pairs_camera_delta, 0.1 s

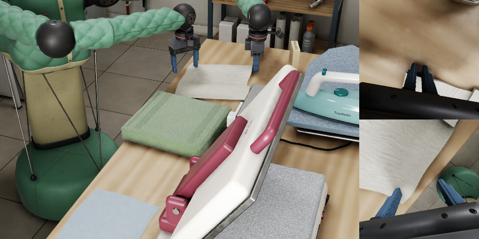R 22 -204 1994, 3 83 56, -89 28 -36, 80. L 290 -200 1982, 2 83 56, -11 56 -82, 12. Camera 957, -2 -83 -56

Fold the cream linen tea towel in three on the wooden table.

R: position x=+1 y=-7 z=-3 rotation rx=-0.2 ry=-0.4 rz=+0.3 grip=-1 | L: position x=+1 y=-7 z=-6 rotation rx=+0.0 ry=-0.5 rz=-0.2 grip=+40
